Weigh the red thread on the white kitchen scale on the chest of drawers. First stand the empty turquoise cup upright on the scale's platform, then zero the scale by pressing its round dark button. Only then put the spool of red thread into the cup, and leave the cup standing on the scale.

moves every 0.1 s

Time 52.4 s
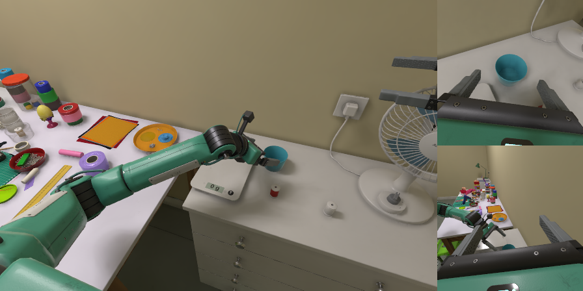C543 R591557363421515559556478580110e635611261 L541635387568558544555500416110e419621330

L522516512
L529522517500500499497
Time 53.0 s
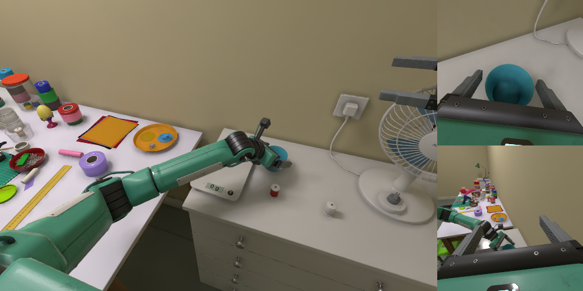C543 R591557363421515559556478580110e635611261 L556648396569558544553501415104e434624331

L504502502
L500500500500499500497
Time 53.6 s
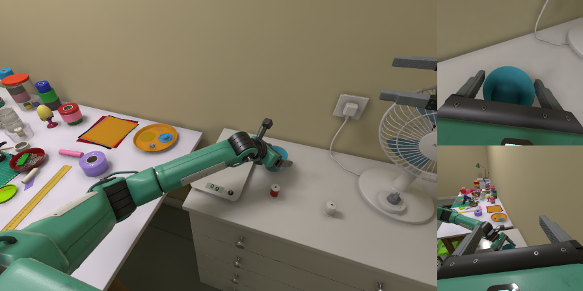C543 R591557363421515559556478580110e635611261 L558649397569558544554500416095e436624332

hold
L499499499501500499497
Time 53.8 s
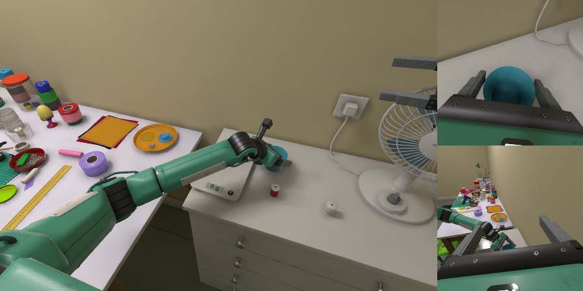C543 R591557363421515559556478580110e635611261 L558649397569558544554500416092e436624332

hold
L499499499500500500497
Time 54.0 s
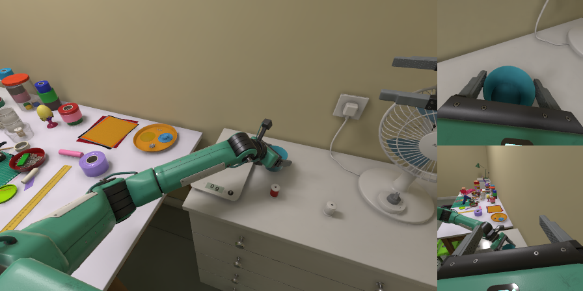C543 R591557363421515559556478580110e635611261 L558649397569557544554500416089e436624331

hold
L500499499500500500497
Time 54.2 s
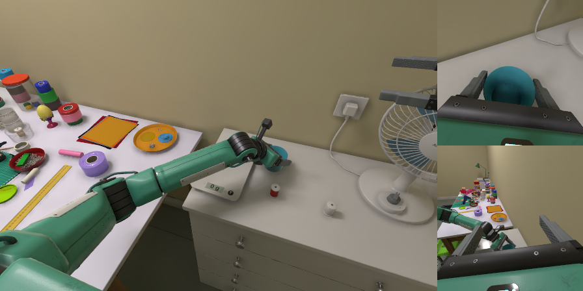C543 R591557363421515559556478580110e635611261 L558649397569557544554500416086e436624331

L499499499
L499499499500500500497
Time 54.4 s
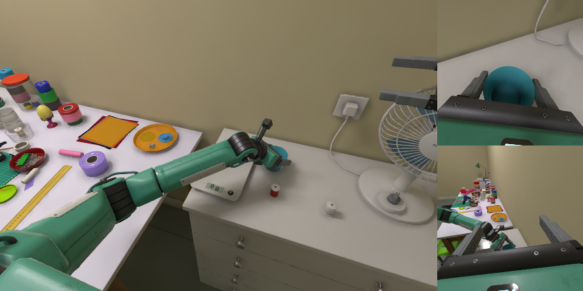C543 R591557363421515559556478580110e635611261 L558649397569557544554500416084e436624331

hold
hold
hold
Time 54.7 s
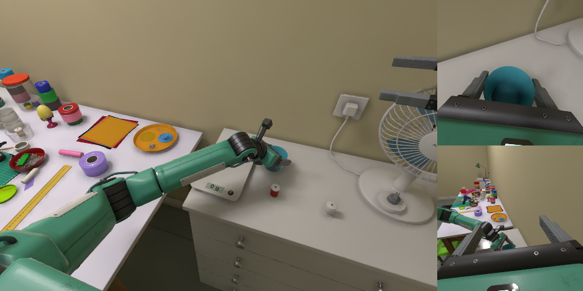C543 R591557363421515559556478580110e635611261 L558649397569557544554500416082e436624331

L499492499
L498484499500499500500
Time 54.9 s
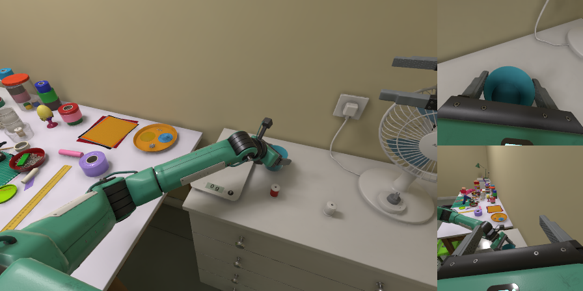C543 R591557363421515559556478580110e635611261 L558648397569557544554500416082e436624331

L492473499500498500500
L483467498500497500500
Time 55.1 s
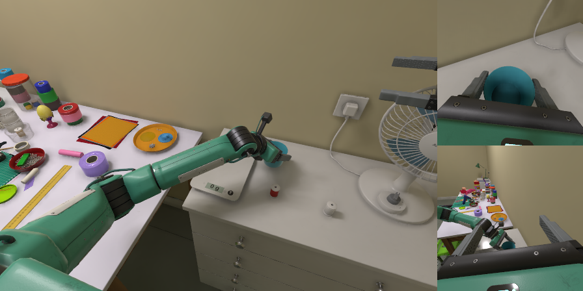C543 R591557363421514559556478580110e635611261 L555641397568558546555500417082e435623332

L469474497500495500500e474492502
L457486495500494500500
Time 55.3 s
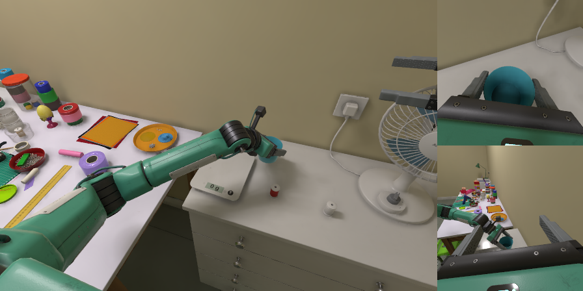C543 R591557363421514559556478580110e635611261 L550636396567558548558500418082e429621333

L450497495500494500500
L449500495500494500500
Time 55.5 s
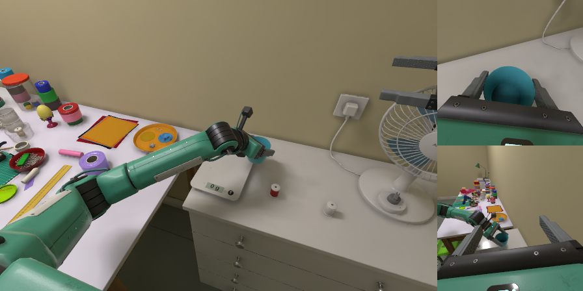C543 R591556363421515559556478580110e635611261 L538636395564558551562500422082e421621331

L450501495499494500500
L452501495499494500500
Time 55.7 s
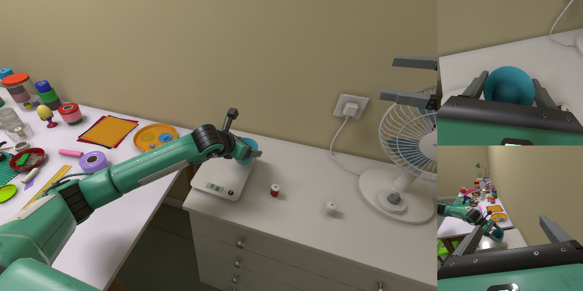C543 R591556363421515559556478580110e635611261 L527636394561558554566500425082e412621327

L458503496500495500500
L466506496500496500500
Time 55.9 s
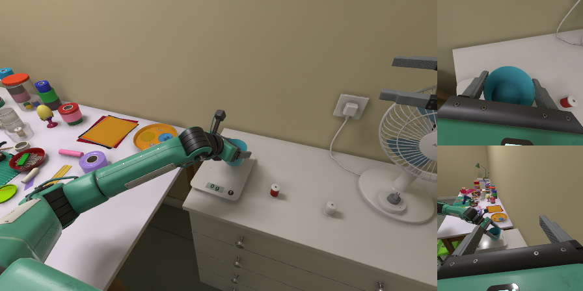C543 R591556363421515559556478580110e635611261 L519637394559558556569500427082e404621324

L478507497500497500500
L489506498
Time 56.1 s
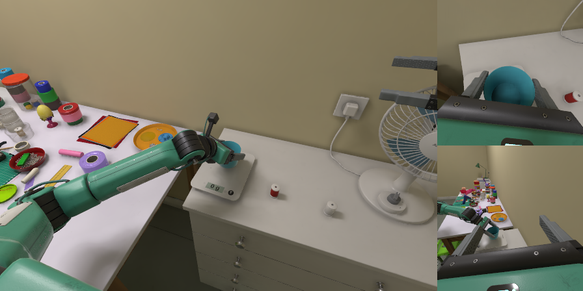C543 R591556363421515559556478580110e635611261 L515639393558558557570500428082e400621321

L496504499
hold
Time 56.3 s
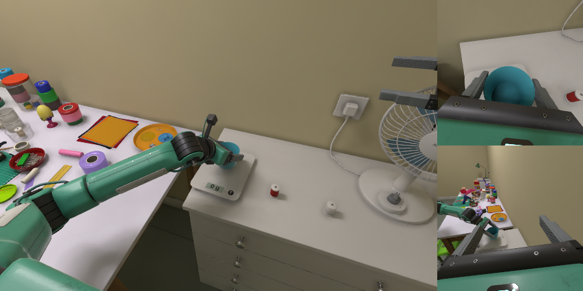C543 R591556363421515559556478580110e635611261 L514639393558558557570500429082e399621320

hold
hold
L500503499
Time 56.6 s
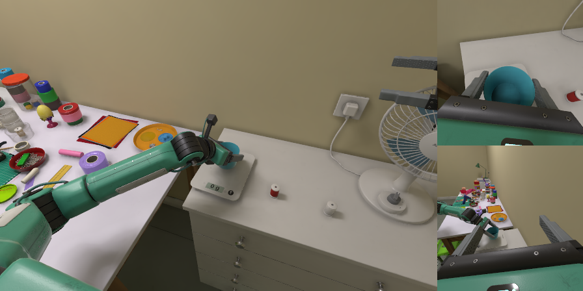C543 R591556363421515559556478580110e635611261 L514640393558558557570500429082e399621320

L500506499
L500509499
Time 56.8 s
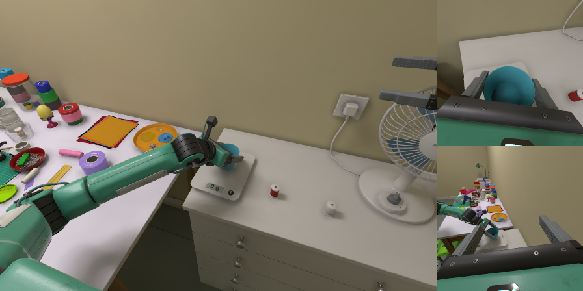C543 R591556363421515559556478580110e635611261 L514641393558558557570500429082e399621320

L499509499
L499507499
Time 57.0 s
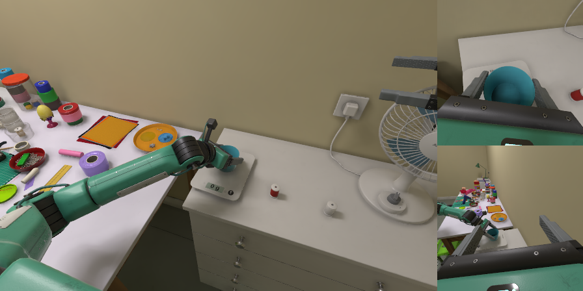C543 R591556363421515559556478580110e635611261 L514644393558558557570500429082e400622319

L500503499
L500501499
